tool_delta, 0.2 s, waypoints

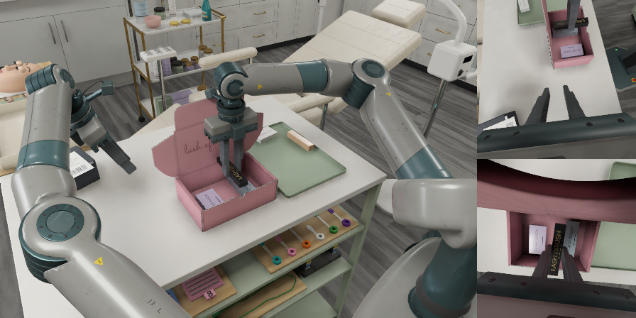R -13 628 785, 1 100 0, 87 -1 50, 24. L -270 560 720, 36 91 23, 53 0 -84, 34. Base. Camera 1597, 0 60 80, 100 -1 0

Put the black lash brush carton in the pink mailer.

R502495500501500495490 L501500500500500499500 B499499500
